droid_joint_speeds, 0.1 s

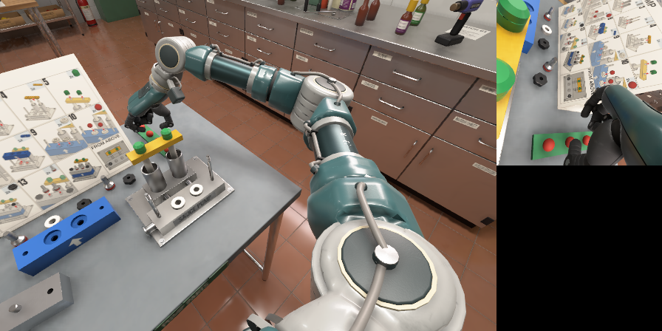R joints 77 55 -68 82 98 -65 -39, 627 -231 943, 12 -5 -99, 51 86 1, 21, tips 17 22 106, 17 72 108, 6 44 74, -10 41 66, -21 39 59. Torso joints 629. Base. Head -47 49. Camera 109 -57 1347, 45 -48 -75, -73 -69 0

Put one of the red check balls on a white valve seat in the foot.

[0.00, -0.01, 0.00, -0.01, -0.01, 0.00, 0.01, 0.78, 0.000, 0.000, 0.000, 0.000, 0.000, 0.000, 0.000, 0.000, 0.000, 0.000, 0.000, 0.000, 0.000, 0.000, 0.000, 0.000, -0.063, -0.174, 0.26, 0.00, 0.00]
